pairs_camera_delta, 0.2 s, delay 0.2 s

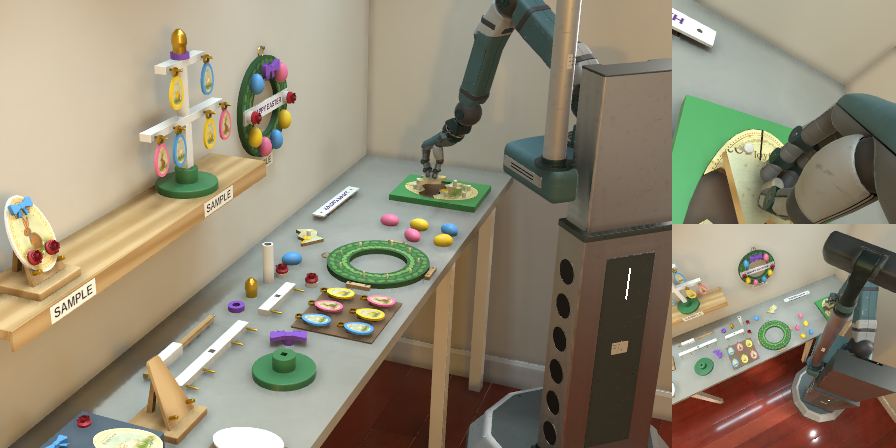R 280 -148 2876, -2 93 37, -60 -31 74, 4, tips 15 36 124, 24 55 125, 6 56 125. Base. Camera 1046, 1 -92 -39

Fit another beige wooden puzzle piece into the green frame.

position x=+23 y=-14 z=+50 rotation rx=-0.3 ry=+5.5 rz=+2.7 grip=-4 thumb thumb_x=+0 thumb_y=+4 thumb_z=-1 index index_x=-1 index_y=-2 index_z=+0 middle middle_x=+0 middle_y=-2 middle_z=-1 | base forward=+0 left=+0 turn_left=+0.0
